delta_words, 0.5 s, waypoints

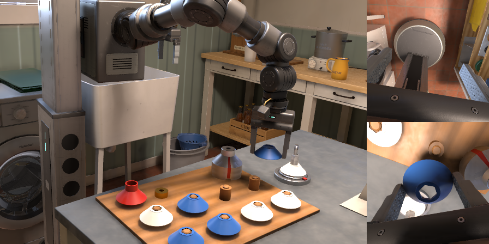R 262 421 1091, 0 100 -1, -95 0 30, 77. L -48 273 1687, 0 100 0, 53 0 -85, 110. Base. Camera 536, 2 30 95, 100 -6 0

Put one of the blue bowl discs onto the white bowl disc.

R right 96 up 22 away 76 cw 12 close 6 L right 0 tipaway 0 B500500500
